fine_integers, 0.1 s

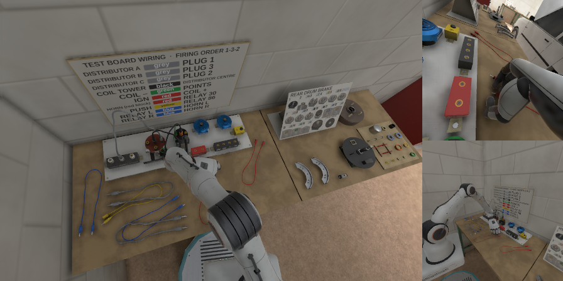R 610 129 -1, 18 -7 -98, -24 -97 2, 16, tips 24 37 154, 25 88 156, 9 62 105, -14 57 92, -31 55 84. Base. Camera 300 244 989, 42 -14 -89, -9 -99 11
60952,12860,-85,30620,-3668,2928,1649,2387,3737,15424,2533,8840,15623,875,6193,10498,-1406,5737,9247,-3065,5521,8389,0,0,0

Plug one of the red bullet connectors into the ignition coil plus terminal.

60962,12864,639,30607,-3664,2931,1288,2439,4199,15478,2529,8827,15613,830,6202,10569,-1406,5733,9415,-3038,5531,8423,-7,-25,-1
